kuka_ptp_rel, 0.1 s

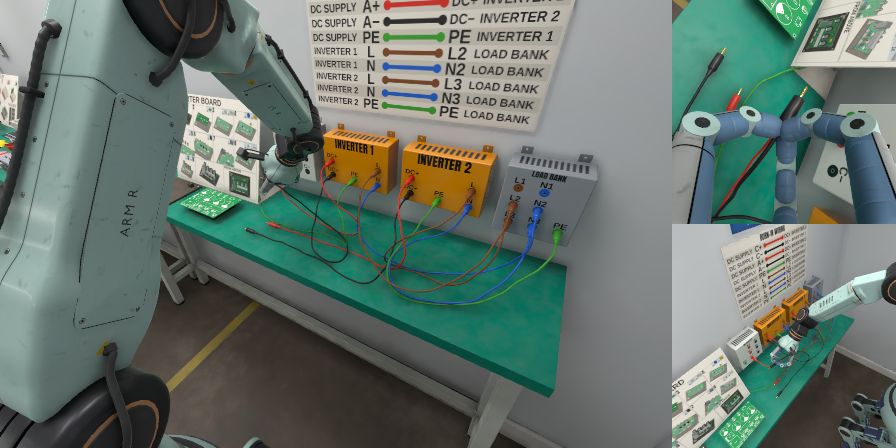R joints -13 21 103 65 40 -48, 502 279 144, 21 68 -70, 95 4 32, 1, tips 0 -10 133, 5 2 131, -7 6 133. Torso joints 189. Camera -2 -275 519, 66 47 -58, 55 -84 -6

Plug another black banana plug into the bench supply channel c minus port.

PTP_REL {A1 -0.09, A2 -0.77, A3 1.60, A4 3.96, A5 -1.71, A6 1.58}
GRIP(0.0)
